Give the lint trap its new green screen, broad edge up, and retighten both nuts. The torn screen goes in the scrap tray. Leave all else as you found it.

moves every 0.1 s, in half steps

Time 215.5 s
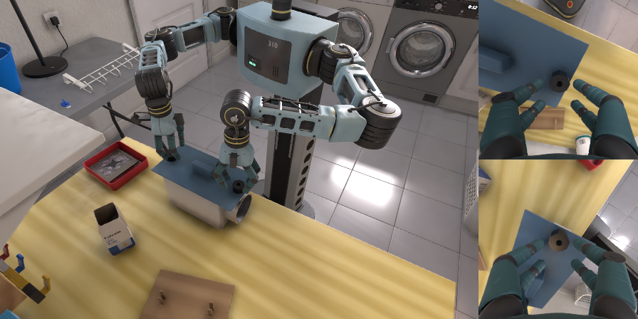C544 R449647414508600499508500600041t518472631i519529631m481528631r481472631e436601490 L496647380499600492598500480042t518529631i519471631m481472631r481528631e573600383

R502500512500450500500 L508498501499450502500
R499500517500412500500 L513500501499414502500e498496499
R498498521500386500500e501504498 L516500503500386500500e499492497
R495498522500366500500 L519500506500368500500
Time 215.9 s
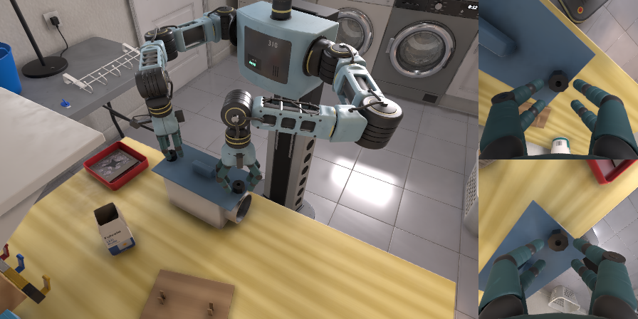C544 R449647416508600503471500596041t518472631i519529631m481528631r481472631e436601491 L498647380501600492599500517042t518529631i519471631m481472631r481528631e574600383

R491500522500358500500 L520498509500360500500
R488500519500354500500 L517498511500356500500
R485500515500354500500 L515498515500354500500
R484498513500354500500 L510498517500354500500
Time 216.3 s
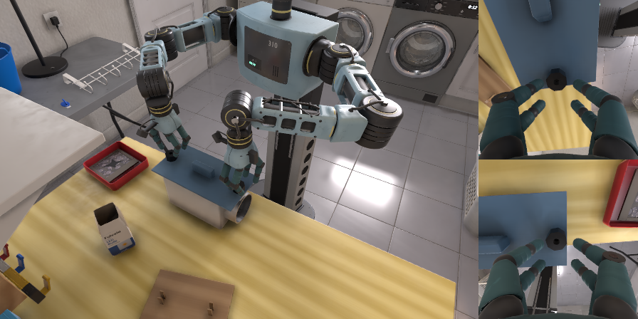C544 R448648419504600507413500549041t518472631i519529631m481528631r481472631e436601491 L501647381506600495560500580042t518529631i519471631m481472631r481528631e574600383

R483498510500352500500 L507500520500356500500e496502498
R482498506500352500500 L502500520500356500500e496498498
R482500501500352500500 L500500522500356500500
R483500495502354501500 L496498520500354500500
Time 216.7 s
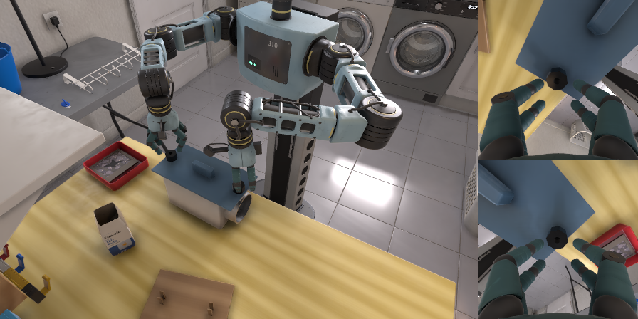C544 R445648419497600507404500472041t518472631i519529631m481528631r481472631e436599491 L502647384508600501487500599042t518529631i519471631m481472631r481528631e574600383

R484500491502356501500 L492498518500358500500
R489498491502372501500 L491498516500374500500
R492500492500396500500 L491500511500396500500
R495508496500432500500 L494508508500432500500
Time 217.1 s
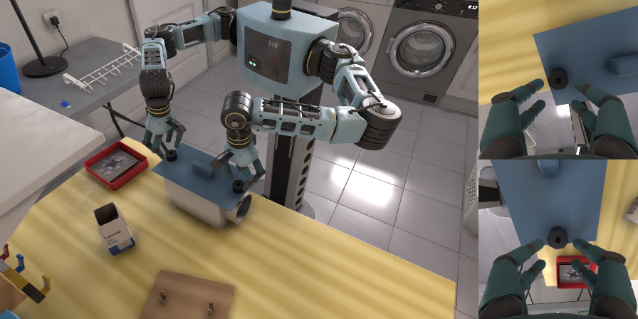C544 R442648417493600505445500416041t518472631i519529631m481528631r481472631e436598491 L500647386505600506426500567042t518529631i519471631m481472631r481528631e574601383

R498518499500462500500 L497518507
R499522502 L498524506
R501522503 L500522504e500504500
R500516504 L501516503500498500500e500500500
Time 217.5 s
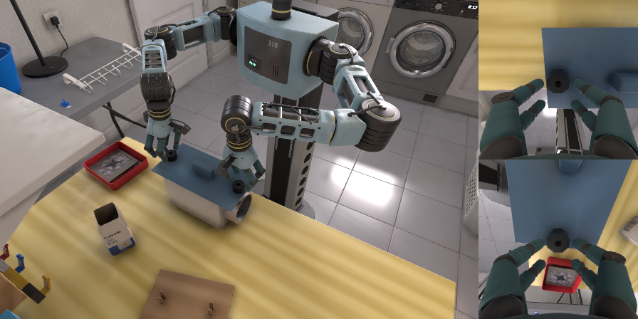C544 R442651417492600503460500409041t518472631i519529631m481528631r481472631e436600491 L500651387505600507416500554042t518529631i519471631m481472631r481528631e574602383

hold
hold
hold
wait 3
R499498502t500505500i500495500m500495500r500505500 L500498504500504500500t500494500i500505500m500505500r500495500
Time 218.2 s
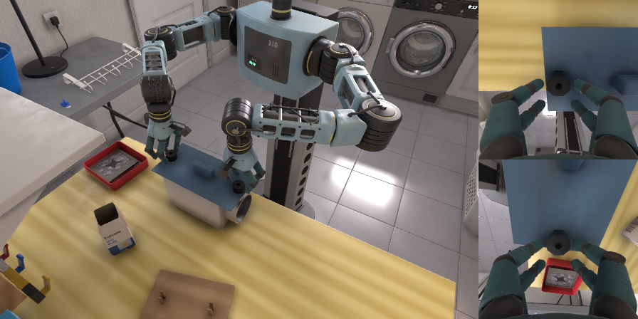C544 R442652417492600503460500409041t518472631i519529631m481528631r481472631e435600491 L500652387504600507416500554042t518529631i519471631m481472631r481528631e574602383

R499498502499502497500
Rt500505500i500495500m500495500 L500498504500504500500t500494500i500505500r500495500
R498500504501504498500t500505500i500495500m500495500r500505500 L501498503500506500500t500495500i500505500m500504500r500495500
R500500504500518500500t501500500i500495500m500496500r500504500 L504498502500518500500i500505500m500504500r500496500
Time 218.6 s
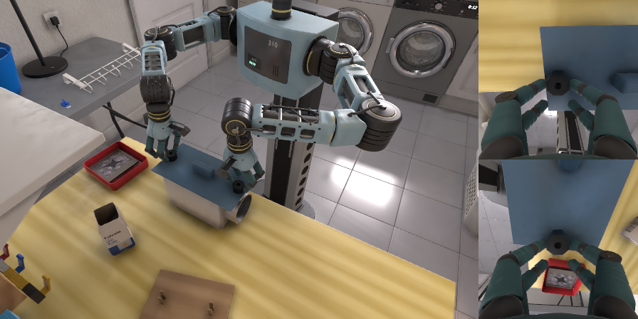C544 R442652417493600503459500409031t518477631i519524631m481523631r481477631e435600491 L500652387504600507417500556030t518523632i519476631m481477631r481523631e574602383

R503500508500534500500t500505498i500493498m500493498r500506498 L504498500500534500500t500492497i500512496m500511497r500489496
R505500509500548500500t500513496i500482494m500483494r500517494 L505498498500544500500t500485494i500523491m500521492r500479492
R504498510500550500500t500520492i500473487m500474487r500526488 L505498498500548500500t500481492i500528488m500524489r500476489
R503498508500540500500t500521492i500471487m500477488r500523489 L504498500500538500500t500483493i500526489m500515493r500485493
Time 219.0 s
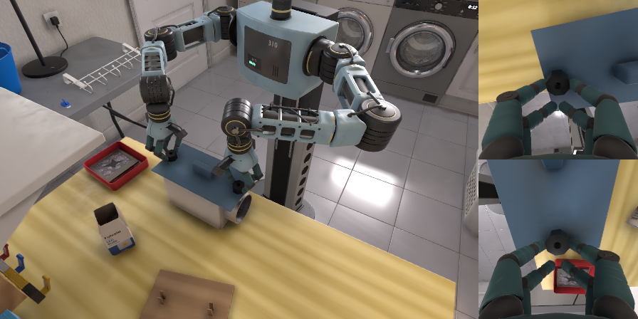C544 R442652417494600505441500419027t518478631i519521631m481507626r481492626e436600491 L501652386506600506429500571026t519521631i519478631m481494625r481506625e574602383

Rt501519493i500473488m500488494r500512494 Lt499486495i500522491m500504498r500496498
Rt501518494i500476490m500492497r500507497 Lt499489496i500519493m500501500r500499500
Rt502516494i500478491m500494497r500506497 Lt499490497i500517494m500498501r500502501
Rt502515495i500479492m500495498r500504498 Lt499491497i500515495m500497501r500502501
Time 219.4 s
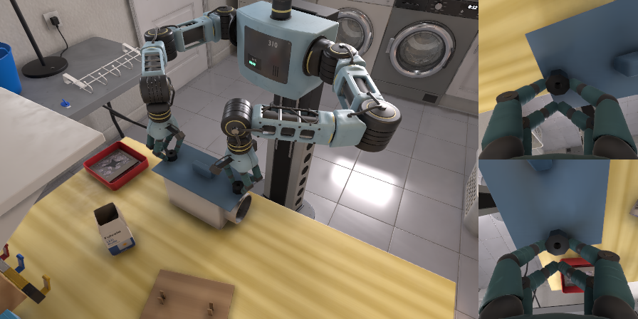C544 R443652418494600506434501425027t517478631i519521630m481506625r481494626e436600491 L501652386506600506436500577027t520521630i519478631m481492626r481507626e574602383

Rt501514496i500481493m500497499r500503499 Lr500502501
Ri500482493m500498499 Li501515495m500498501
Rt501513496r500502499 Li501516494m500500501
Ri499484494m500498499 Lt499490497i501517494m500501500r500499500
Ri499484494m500499499r500501499
Rt502512496i499485494 Li501517494r500499499
Ri499484494 Li501516494
Rt501514496i499482494m500497499r500503499 L500498504500504500500t499491497i502515495m500499500r500501500
Rt501516495i499480493m500495498r500505498 L503498503500514500500i502515495
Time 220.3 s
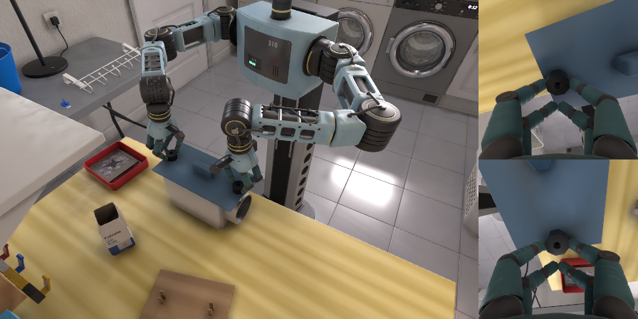C544 R443652418495600506434501425027t518477631i519521630m481506626r481493626e436600491 L501652386507600506437500578027t520521630i519477631m481491627r481508626e574602383

Rt501517494i499479492m500494497r500507497 L504498502500528500500i502517494m500500499
Rt501516494i499480492r500506497 L504498500500538500500t499489497i502518494m500502499r500498500
Rt501515495i499481493m500495498r500504498 L504498500500542500500i502519493m500503499r500497499
Ri499481493m500496498 L504498500500534500500i502520493m500503499
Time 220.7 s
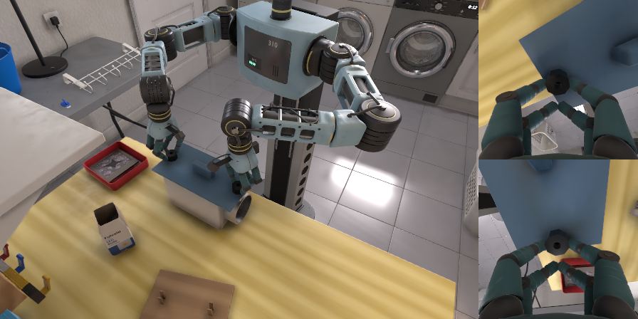C544 R443652418494600506434501425027t517477631i519521630m481506626r481493626e436600491 L501652385507600504451500587027t520521631i519477631m481492626r481507626e574602383

Ri499481493 Li502519493
Ri499481493 Lt498490497i503518494m500500501r500500499
Ri498481493 Li503516494m500499500r500501500
Ri498482493 Lt498491498i503516495m500498501r500502501
Ri498482493 Li503516495
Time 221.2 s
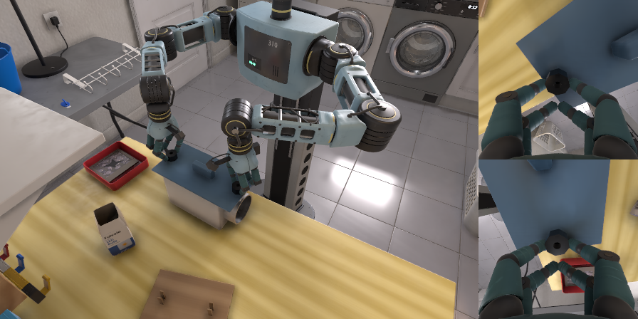C544 R443652418494600506434501425027t517477631i519521630m481506626r481493626e436601491 L502652385508600504456500590028t520521631i519477631m481491627r481508627e574602383

Ri498482493 Lt498490497i504517494m500501500r500500501
Ri498481493 L500498504t498490497i504517494m500501500
Ri498481493 Lt498491497i504516495m500499500r500500499
Ri498482493 Li504515495r500501500
Ri498482493m500497498 Lt500493498i504514496m500497501r500503501
R501498503499500502500t501511497i498486495m500497499r500502499 L500498504500498500500t500495499i503510497m500498501r500502501
R499498502499490502500t500504499i499495499m500499500r500501500 L500498506500484500500t500498500i501504499m500501500r500499500
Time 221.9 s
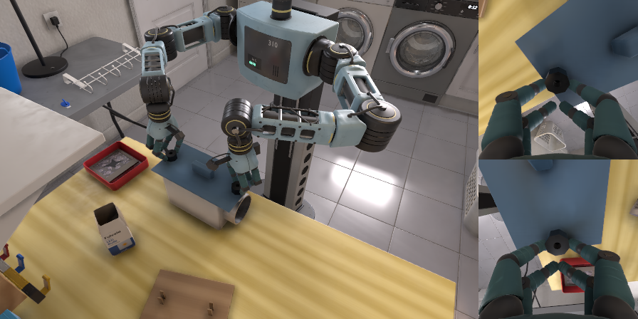C544 R443652418494600506434500425027t517477631i519521630m481506626r481493626e436600491 L502652385508600504457500590028t518521631i519477631m481490627r481510627e574602383

R498498499500476500500t500499500i500501500m500501500r500499500 L497498507500468500500t500501500i500499500m500500499r500499499
R498498499500466500500t500497500i500503500m500503500r500497500 L494498508500454500500t500503500i500497500m500498500r500502500e494496500
R498498499500462500500t500495500i500505500m500505500r500495500 L493498506498450499500t500505500i500495500m500495500r500505500
R499498502498472499500 L495498502498462499500t500506500i500495500m500488503r500513503
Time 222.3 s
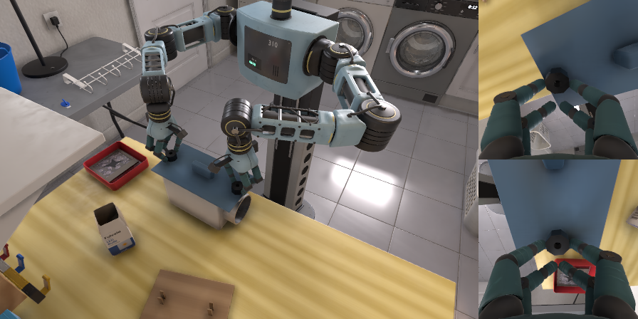C544 R442652417493600505446500416034t517474631i519524631m481509626r481491626e436600491 L501652386507600505440500580034t518524631i519474631m481488627r481511627e574602383

Rt501499500i500502500m500511502r500490502 L496498500t500503500i500498500m500487503r500514503
Ri500501500m500512504r500488504 Li500501500m500489503r500512503
R501500503500498500500m500512504r500488504 Lm500493502r500508502
Rm500509503r500491503 Lm500496501
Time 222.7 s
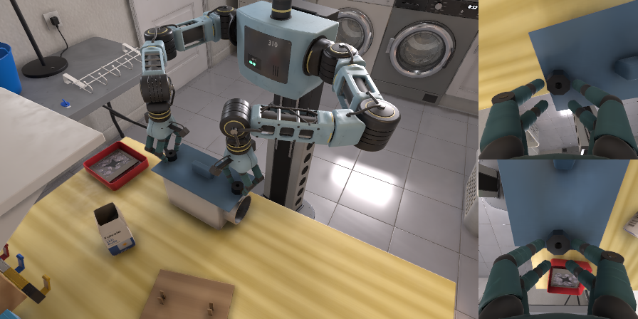C544 R442652417493600504452500412037t518473631i519527631m481521629r481479629e435600491 L500652385507600506433500574039t518528631i519472631m481475630r481524630e573602383

hold
Rm500504501r500496501
Lr500501500
Rt500504500i500496500m500496500r500504500 Lt500495500i500505500m500504500r500495500
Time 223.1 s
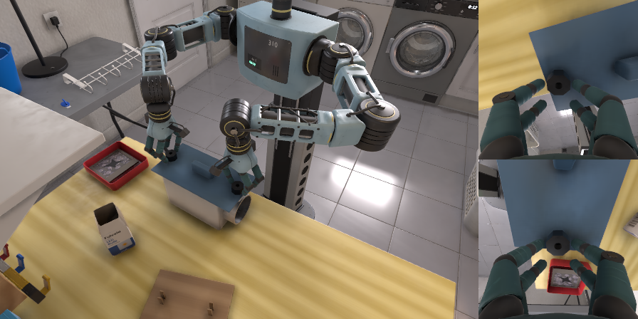C544 R442652417493600504452500412037t518473631i519527631m481526631r481474631e436600491 L500652385507600505433500574038t518527631i519473631m481474631r481526631e573602383

R498498504500498500500 L501500503499498502500
R498498504500496500500t500504500i500496500m500495500 L501500503501496503500t500495500i500505500m500504500
Rt500504500i500496500m500496500r500504500 Lt500496500i500504500m500504500r500496500
R501498503500500500500t500505499i500492498m500492498r500508498 L501498503500500500500t500489497i500516495m500515495r500484495
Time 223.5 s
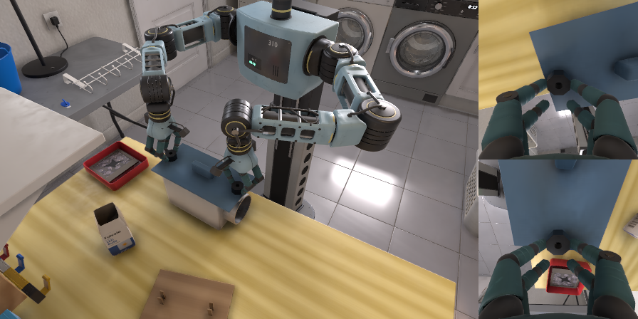C544 R442652417493600504453500412029t518477631i519523631m481521631r481479631e436600491 L500652385505600506432499573029t518523631i519478631m481479631r481520631e574602383

R502498505500518500500t500516494i500474490m500476490r500524490 L502498501500518500500t500479491i500532485m500530486r500470485
R503498508500538500500t500526488i500461478m500464479r500536479 L503498497500538500500t500473486i500539477m500535479r500465478
R504498510499554502500i500463479m500471482r500529482 L504498495500552500500t500477490i500534482m500520489r500481489
R504498510499558502500t501524490i500465482m500483490r500517490 L506498496500558500500t500482493i500529486m500510495r500490495
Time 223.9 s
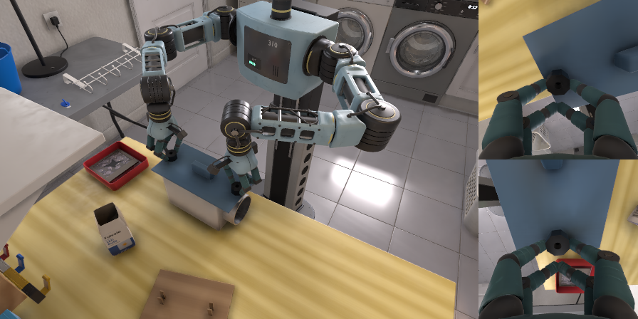C544 R443652418493600505438500421026t517479630i519520630m481505625r481495625e436600491 L501652384507600505446500584026t519521630i519479631m481494625r481505625e574602383

R503498508499546502500t501521492i500470486m500487494r500513494 L504498500500546500500t500484494i500526488m500508496r500492496
Rt502519494i500473489m500490496r500510496 Lt499485495i500525489m500506497r500494497
Rt502517494i500476490m500492496r500508496 Lt498487496i500523491m500505498r500495498
R498498504t502516495i500479492m500494497r500506498 L502498505m500504498r500496498
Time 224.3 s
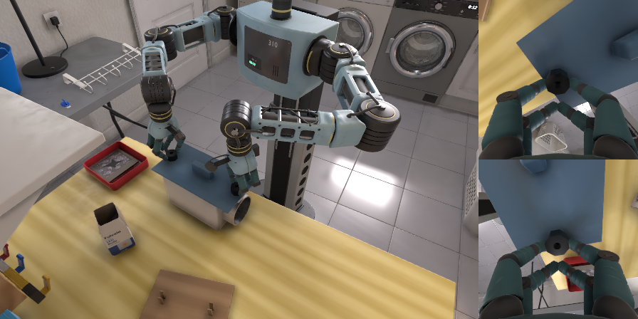C544 R443652418494600506428500431026t517478631i519520630m481506626r481494626e436600491 L501652384507600504458500591027t521521630i519478631m481493626r481506625e574602383

Rt502514496i499483494m500497499r500503499 Lt498488496i501522491
Rt502512496i499485495m500499500r500501500 Li501521492m500503499r500497499
Rt502511497i499486496m500501500r500500501 Lt498489496i501520492m500502499r500498499
Ri499488497m500501501r500499501 Lt498489497i502520492
Rt502510498i499489497m500502501r500498501 Li502520492
Ri499490497m500502501 Li502520492
Rt502509498i499491498m500503501r500497501 Li502520492
Rt501508498i499492498m500504501r500496501 Lt498490497i502520493m500502499r500498499
Rt501506499i499495499m500503501r500497501 Lt499493498i502515495r500499500
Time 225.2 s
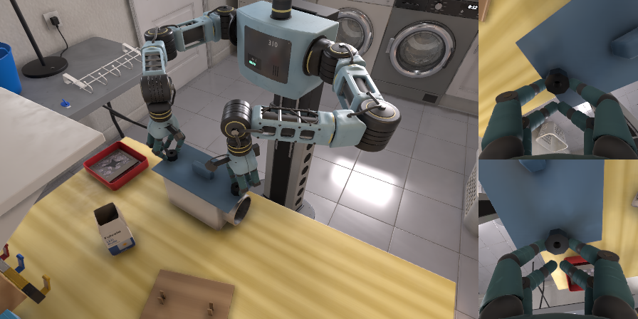C544 R443652418494600506427500432028t518477631i519521631m481510628r481490628e436600491 L501652384507600504459500591027t520521630i519477631m481493626r481506626e574602383

Rt500502500i500498500m500499500r500501500 Lt500498500i501505499m500501500
Rt500499500i500501500 Lt500501500i500499500m500499500r500501500
Rt500497500i500503500m500501500r500499500 Lt500503500i500497500m500497500r500503500
Rt500495500i500505500m500504500r500496500 Lt500505500i500496500m500495500r500505500
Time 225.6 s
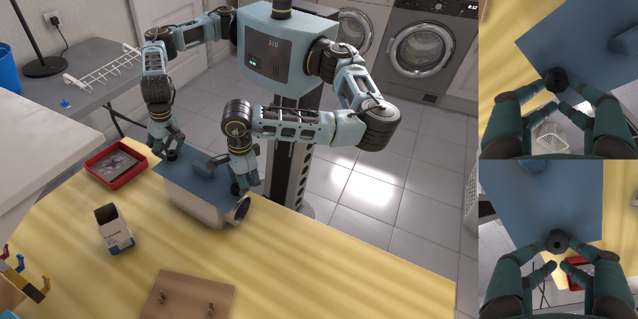C544 R443652418494600506426500432032t517475632i519523631m481510628r481490628e436600491 L501652384507600504460499592032t520523630i519475631m481492626r481508626e574602383

Rt501484499i500516499m500523502r500477502 Lt499516501i500485500m500478504r500523504
Rt501487499i500513499m500523502r500476502 Lt499513501m500476505r500525505
Rt501493500i500509500m500520502r500480502 Li500492500m500479504r500522504
Lm500488502
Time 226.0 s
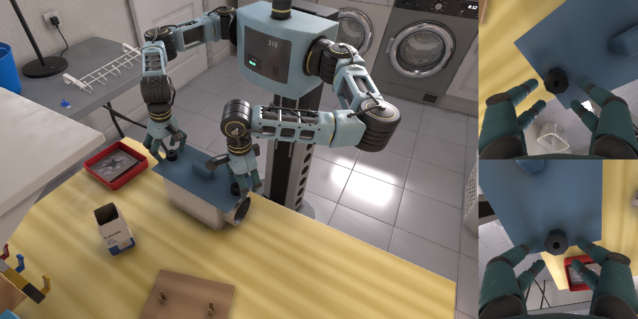C544 R443652418494600506426500433058t518461631i519536631m481531631r481468631e436600491 L501652384507600504460499592058t519536631i519462631m481470631r481530631e574602383

Rt500501500r500495500 Lm500493501r500507501
Rm500503500 Lm500496500r500504500
Rr500498500
R501496503 L501496503
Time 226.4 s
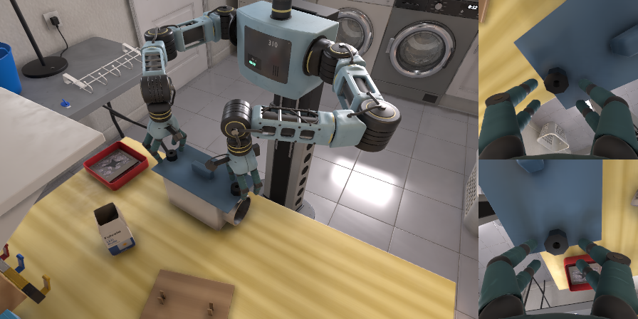C544 R443652418494600506426500433058t518462631i519537631m481537631r481464631e436600491 L501652384507600504460499592058t519537631i519462631m481463631r481537631e574602383

R500484504 L501484503
R500466506 L503466503
R499438517 L512438507
R498414536 L528414516
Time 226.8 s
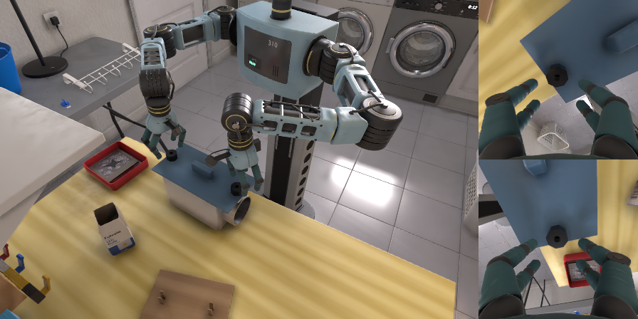C544 R443646419494600506426500433058t518462631i519537631m481537631r481463631e435598491 L502646384507600504460499592058t519537631i519462631m481463631r481537631e574601383

R493398569e466450551 L558398527e543464505
R492396596e457430577 L584394538
R491408603e459434582 L590408540
R494428591e469442574 L580428536
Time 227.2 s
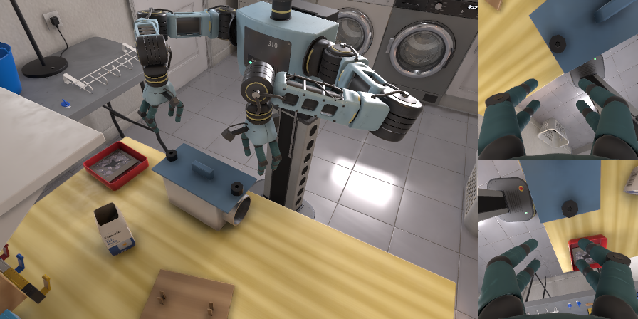C544 R442631432493600505426498432058t518462631i519537631m481537631r481463631e429589501 L514631389506600503460500592058t519537631i519462631m481463631r481537631e583596385

R496456561e483464545 L553454524
Re494476526
R496492514
hold
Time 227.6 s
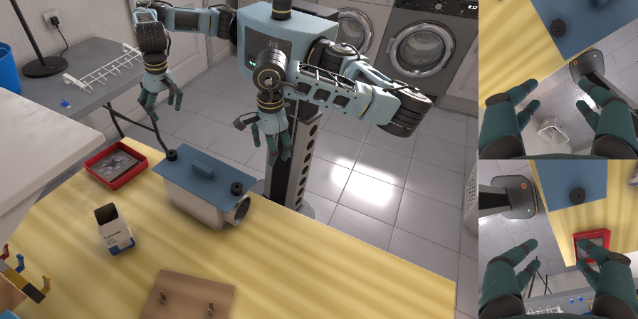C544 R441627437494600506426499432058t518462631i519537631m481537631r481463631e427584507 L518627391507600504460499592058t519537631i519462631m481463631r481537631e587595386

hold
hold
hold
hold
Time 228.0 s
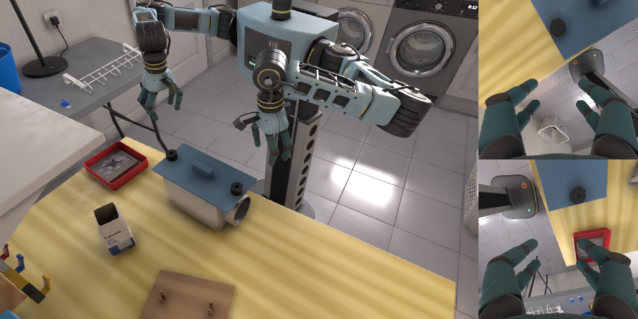C544 R441627437494600506426500433058t518462631i519537631m481537631r481463631e427584508 L518627391507600504460499592058t519537631i519462631m481463631r481537631e587595386

hold
hold
hold
hold
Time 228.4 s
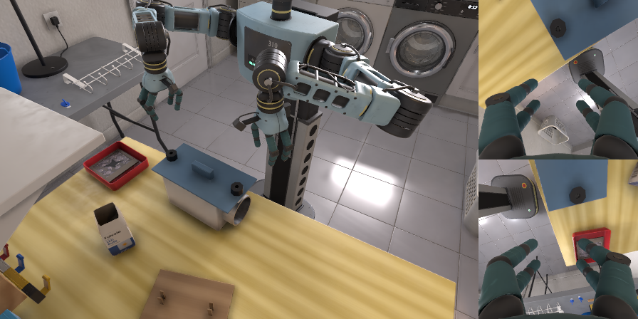C544 R441627437494600506426500433058t518462631i519537631m481537631r481463631e427584508 L518627391507600504460499592058t519537631i519462631m481463631r481537631e587595386

hold
hold
hold
hold
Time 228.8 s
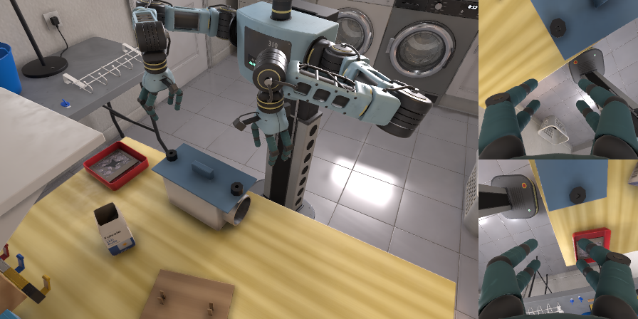C544 R441627437494600506426500433058t518462631i519537631m481537631r481463631e427584508 L518627391507600504460499592058t519537631i519462631m481463631r481537631e587595386

hold
hold
hold
hold
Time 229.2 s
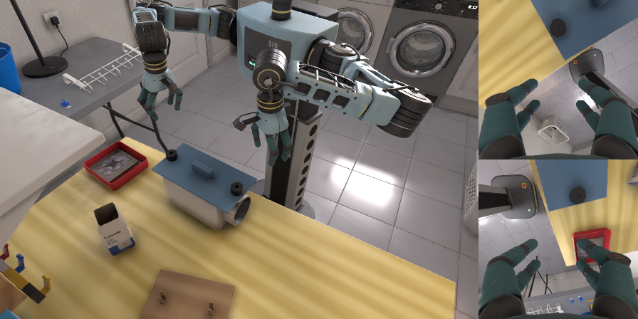C544 R441627437494600506426500433058t518462631i519537631m481537631r481463631e427584508 L518627391507600504460499592058t519537631i519462631m481463631r481537631e587595386

done
